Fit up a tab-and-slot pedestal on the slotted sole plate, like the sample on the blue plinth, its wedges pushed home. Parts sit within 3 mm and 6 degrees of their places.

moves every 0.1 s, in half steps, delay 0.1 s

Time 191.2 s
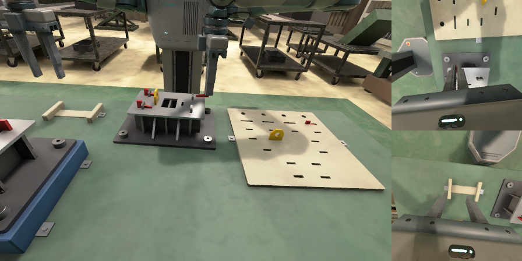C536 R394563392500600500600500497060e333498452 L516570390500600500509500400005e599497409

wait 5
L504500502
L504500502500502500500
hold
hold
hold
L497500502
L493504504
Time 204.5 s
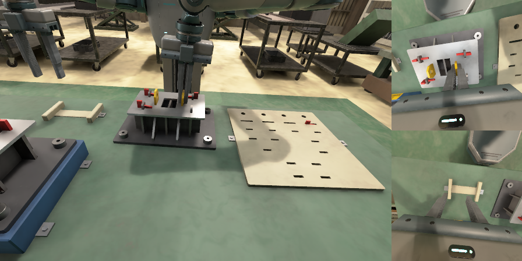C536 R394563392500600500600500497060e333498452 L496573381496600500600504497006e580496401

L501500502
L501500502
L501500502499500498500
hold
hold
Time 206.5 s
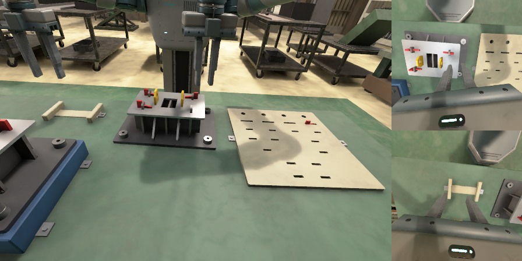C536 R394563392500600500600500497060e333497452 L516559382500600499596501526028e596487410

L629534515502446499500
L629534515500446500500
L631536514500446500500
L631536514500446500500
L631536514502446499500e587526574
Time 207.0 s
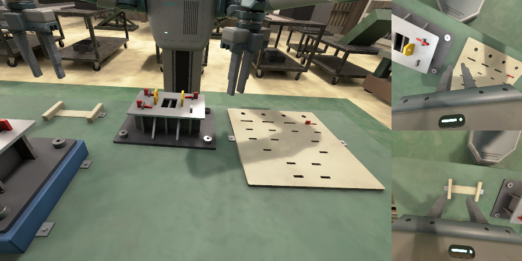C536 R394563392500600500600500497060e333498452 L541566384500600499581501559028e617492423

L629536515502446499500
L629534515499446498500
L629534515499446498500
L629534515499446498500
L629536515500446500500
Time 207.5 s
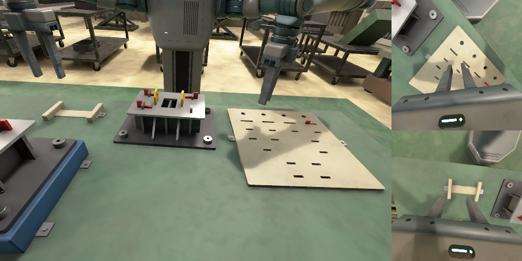C536 R394563392500600500600500497060e333498452 L566573387500600500554500584028e633498439

L629536515500448500500e557528583
L629536515500448500500e552526581
L629536515501446497500e543520574
L628540514501446497500
L623548512499448498500
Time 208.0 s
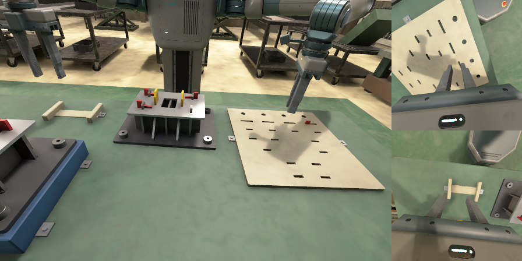C536 R394563392500600500600500497060e333497452 L591581389500600500521500598028e643503455

L611558512499454498500
L580562511500468500500
L548560507499480498500
L521542504
hold
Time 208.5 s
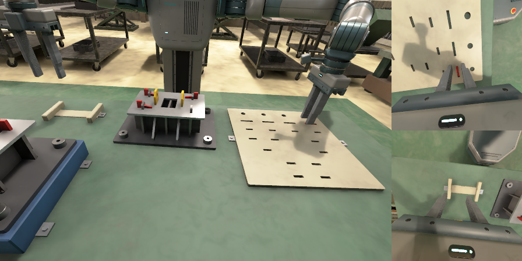C536 R394563392500600500600500497060e333497452 L606592390500600500499500600028e647508463

L501508502
hold
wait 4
L497496502
hold
hold
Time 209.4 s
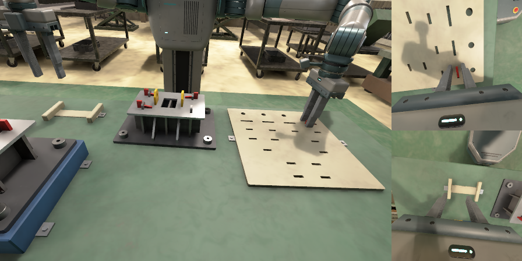C536 R394563392500600500600500497060e333497452 L606593390501600500499500600028e647508463

L498498501
hold
hold
L498498501500500500472
hold
hold
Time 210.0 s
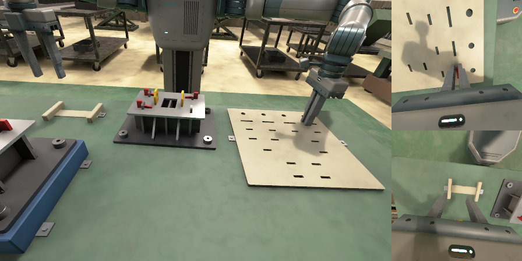C536 R394563392500600500600500497060e333497452 L606593390501600500499500600005e647508462

hold
L499486503
L499464503500502500500
L493448500500508500500
L482442497500518500500
L469450495500530500500e490478478
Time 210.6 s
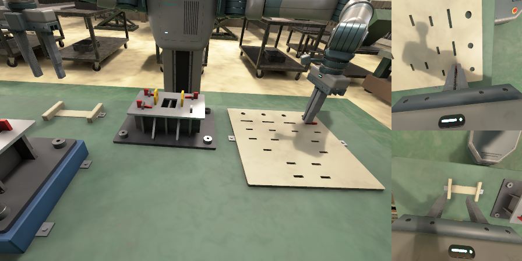C536 R394563392500600500600500497060e333497452 L605588390501600500501500600005e647507463

L457460493500540500500
L451468491500546500500
L448476491500550500500
L446480490501552502500
L446482490501552502500
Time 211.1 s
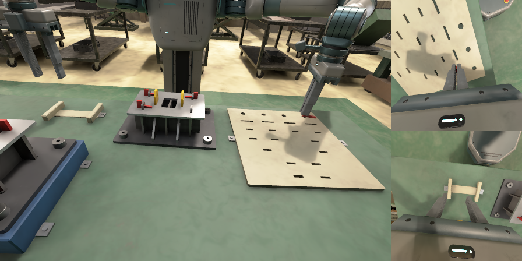C536 R394563392500600500600500497060e333498452 L597581388501600500528500596005e645504457

L446484490501552502500
L446486490500552500500
L447488492500552500500
L447488492500552500500e476488458
L447486492500552500500e473482458
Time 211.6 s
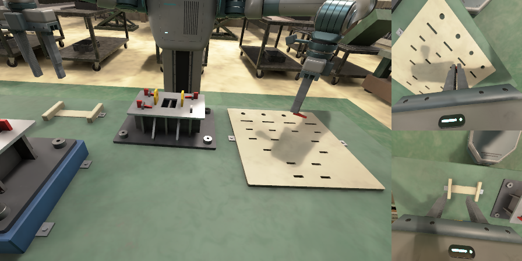C536 R394563392500600500600500497060e333498452 L587579386500600500560500580005e641502450

L446486490500552500500
L446486490500552500500
L446486490500552500500
L446486490498552501500
L448488491498552501500
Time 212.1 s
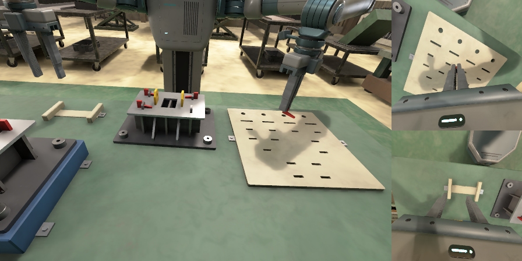C536 R394563392500600500600500497060e333498452 L576577384500600500584500555005e636499442

L447488489498552501500
L447486489500552500500
L446486490500552500500
L446488490500552500500
L447488492500552500500e465488460
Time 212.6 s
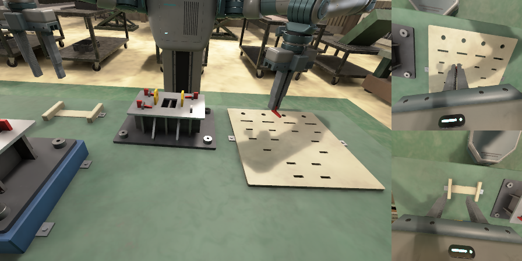C536 R394563392500600500600500497060e333498452 L566574381500600500598500522005e630498435

L447488492501552502500
L447486492501552502500
L446486490500552500500
L447486489498552501500
L447488489498552501500
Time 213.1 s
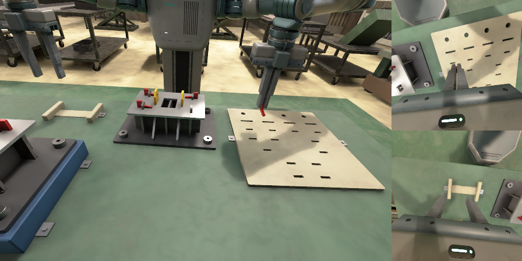C536 R394563392500600500600500497060e333498452 L555572379500600500599500487005e623496428

L448488491498552501500
L447488492500552500500
L446486490500552500500e458488464
L446486490500552500500
L446486490498552501500
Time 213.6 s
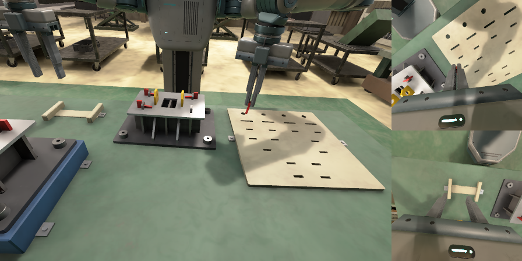C536 R394563392500600500600500497060e333498452 L545570377500600500589500453005e616495421

L448488491498552501500
L448488491498552501500
L448488491500552500500
L448486491500552500500
L446486490500552500500
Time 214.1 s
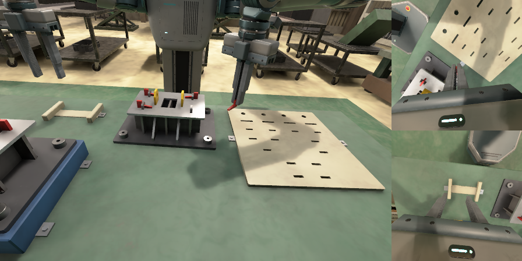C536 R394563392500600500600500497060e333498452 L534568375500600500567500426005e608494415

L447488489498552501500
L448490491498552501500
L448492491498552501500e454496473
L448494491500552500500
L449500492500550500500
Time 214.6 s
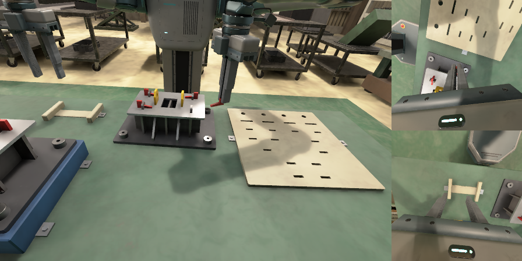C536 R394563392500600500600500497060e333498452 L524566372499600500537500407005e599494410

L454504492500546500500
L464514493498538501500
L475524496498526501500
L486526499498516501500
L493518500
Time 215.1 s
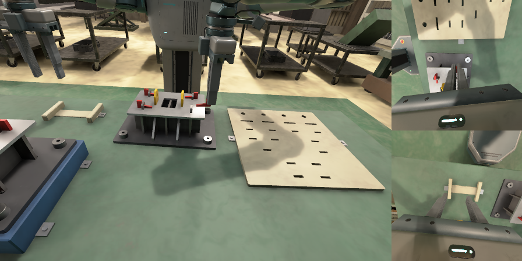C536 R394563392500600500600500497060e333498452 L516569371499600500511500401005e593496406

L498508501
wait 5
L504500502
hold
hold
L501502502
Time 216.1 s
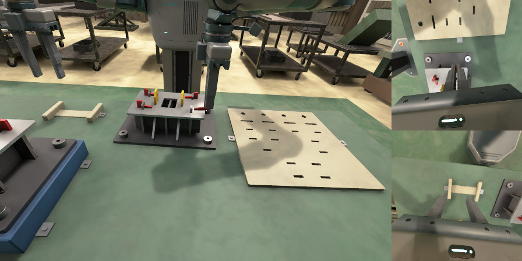C536 R394563392500600500600500497060e333498452 L515571371499600499509499400005e593497406

L497504502
L494504501
L492502502
L493500504
L495498507501500502500
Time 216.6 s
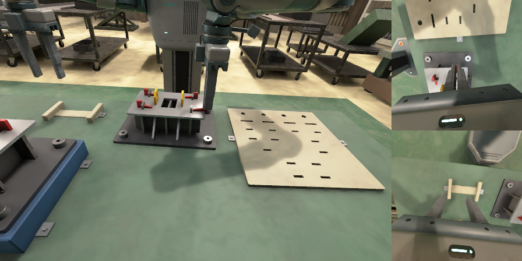C536 R394563392500600500600500497060e333498452 L514571371499600499509500400005e592497406

L498498508
L499498510501502502500
L498498504500508500500
L496498500500514500500
L493498495502520499500
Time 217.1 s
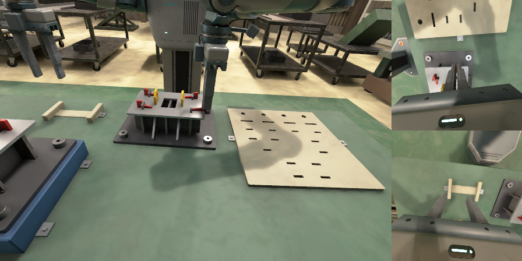C536 R394563392500600500600500497060e333498452 L514571371499600500506500400005e592497406

L490500494501522502500
L491500496
L492500498501510502500
hold
hold
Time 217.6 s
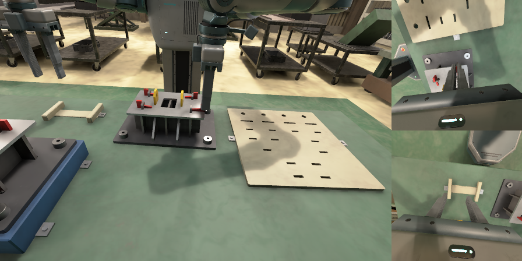C536 R394563392500600500600500497060e333498452 L513571370500600501497501400005e590498405

hold
hold
L483500503
L471500503
L463500503e470498488
L461500504
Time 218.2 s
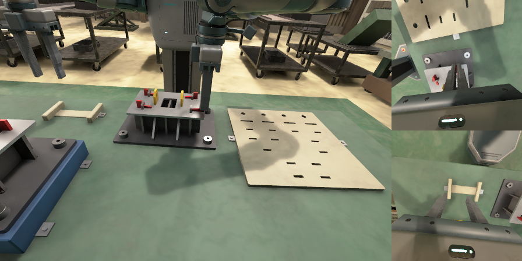C536 R394563392500600500600500497060e333498452 L511572370500600501496501400005e588498404

L470500504
L477500504
L486498504
hold
L497498502
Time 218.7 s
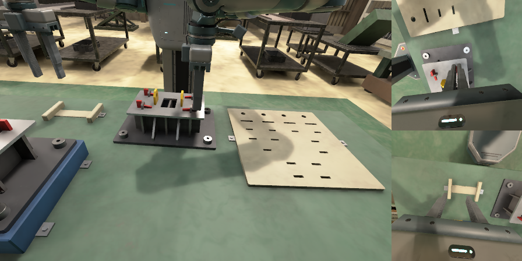C536 R394563392500600500600500497060e333498452 L507572370500600501497501400005e585497403

L501498502
L504498502
hold
hold
hold
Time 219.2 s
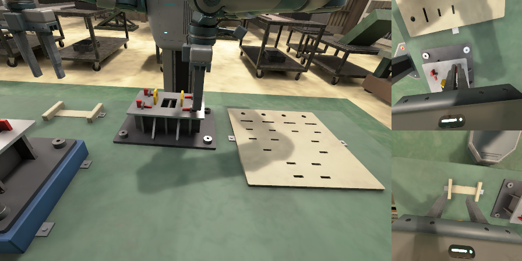C536 R393563392500600500600500497060e333498452 L507572370499600501496501400005e585498403

hold
hold
L501498502498500501513
hold
hold
hold
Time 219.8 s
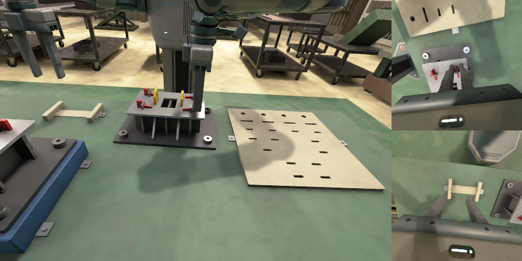C536 R394563392500600500600500497060e333498452 L507572370499600500496500400018e586498403

L502482503
L502454503
L514422501
L537398497e520446518
L569396492501500497540
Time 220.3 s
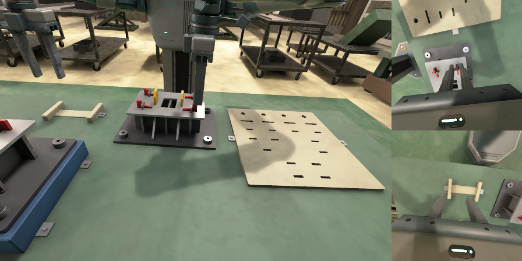C536 R394563392500600500600500497060e333498452 L508563370499600500496500400018e587493404

L603408487501500497540
L624430483502500499528
L633448483
L624462486e575492546
L602472489
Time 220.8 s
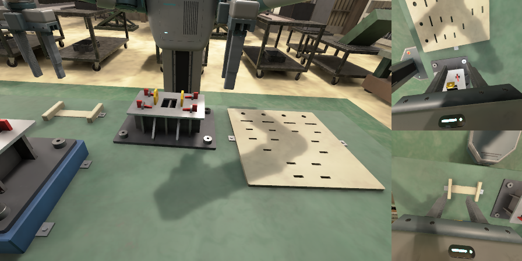C536 R394563392500600500600500497060e333498452 L530549367499600501496501400060e602488413

L572482493499500498500
L542488497
hold
hold
hold
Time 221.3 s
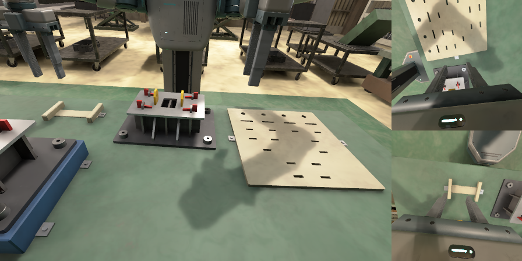C536 R394563392500600500600500497060e333498452 L539547365500600500496500400060e607487416

hold
hold
hold
hold
hold
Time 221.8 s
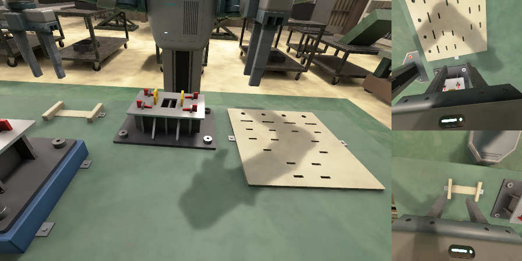C536 R394563392500600500600500497060e333498452 L539547365500600500496500400060e607487416

hold
hold
hold
hold
hold
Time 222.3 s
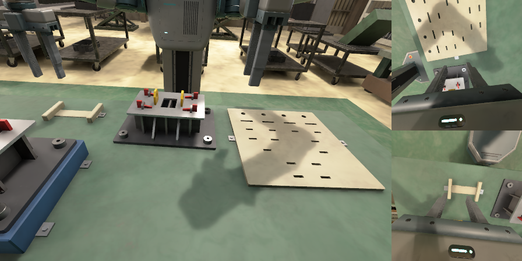C536 R394563392500600500600500497060e333498452 L539547365500600500496500400060e607487416

done
